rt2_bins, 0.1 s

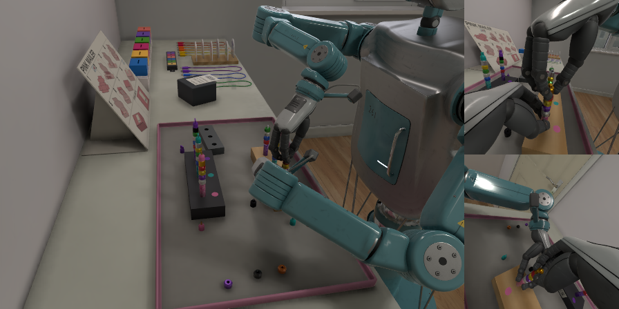R 434 79 135, 0 1 -100, 89 45 0, 4, tips 13 38 123, 24 56 125, 5 58 125. L 437 80 66, -64 -35 -68, -47 88 -1, 5, tips 12 -37 123, 22 -55 125, 9 -59 126. Base. Camera 686 693 547, -17 -83 -54, -98 18 3

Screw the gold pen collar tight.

0 128 128 128 128 128 128 255 128 128 128 128 128 128 128 128 128 128 128 128 128 128 128 255 129 128 127 128 128 128 128 128 128 128 128 128
